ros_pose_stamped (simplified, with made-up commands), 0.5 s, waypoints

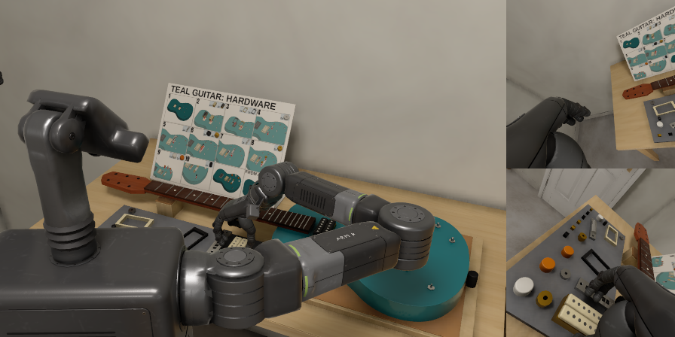R 435 -200 42, 0 1 -100, 40 92 1, 52, tips 15 14 125, 24 80 125, 6 81 125, -10 40 66, -21 39 60. L 389 269 460, 1 -1 -100, -100 0 -1, 96, tips 15 12 123, 21 -106 124, 4 -106 125, -13 -107 122, -28 -104 102. Base. Camera -529 -263 817, 86 2 -51, 1 -100 -2
right_pose: {position: {x: 0.4345, y: -0.1996, z: 0.0421}, orientation: {x: -0.204, y: -0.979, z: -0.003, w: 0.000}}
right_gripper: {position: 0.0519}
right_thumb: {thumb_x: 0.0150, thumb_y: 0.0135, thumb_z: 0.1246}
right_index: {index_x: 0.0236, index_y: 0.0803, index_z: 0.1253}
right_middle: {middle_x: 0.0061, middle_y: 0.0806, middle_z: 0.1250}
right_ring: {ring_x: -0.0098, ring_y: 0.0403, ring_z: 0.0659}
right_little: {little_x: -0.0215, little_y: 0.0391, little_z: 0.0597}
left_pose: {position: {x: 0.3891, y: 0.2690, z: 0.4601}, orientation: {x: 0.707, y: -0.707, z: 0.005, w: 0.001}}
left_gripper: {position: 0.0960}
left_thumb: {thumb_x: 0.0150, thumb_y: 0.0120, thumb_z: 0.1231}
left_index: {index_x: 0.0211, index_y: -0.1057, index_z: 0.1242}
left_middle: {middle_x: 0.0040, middle_y: -0.1062, middle_z: 0.1253}
left_ring: {ring_x: -0.0126, ring_y: -0.1069, ring_z: 0.1215}
left_little: {little_x: -0.0282, little_y: -0.1044, little_z: 0.1022}
base: {forward: 0.0000, left: 0.0000, turn_left: 0.000}

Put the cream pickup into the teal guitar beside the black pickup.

right_pose: {position: {x: 0.4345, y: -0.2004, z: 0.0332}, orientation: {x: -0.204, y: -0.979, z: -0.002, w: 0.000}}
right_gripper: {position: 0.0499}
right_thumb: {thumb_x: 0.0151, thumb_y: 0.0165, thumb_z: 0.1246}
right_index: {index_x: 0.0236, index_y: 0.0774, index_z: 0.1253}
right_middle: {middle_x: 0.0061, middle_y: 0.0781, middle_z: 0.1250}
right_ring: {ring_x: -0.0096, ring_y: 0.0401, ring_z: 0.0665}
right_little: {little_x: -0.0213, little_y: 0.0391, little_z: 0.0597}
left_pose: {position: {x: 0.3894, y: 0.2692, z: 0.4600}, orientation: {x: 0.707, y: -0.707, z: 0.005, w: 0.001}}
base: {forward: 0.0001, left: 0.0001, turn_left: 0.000}
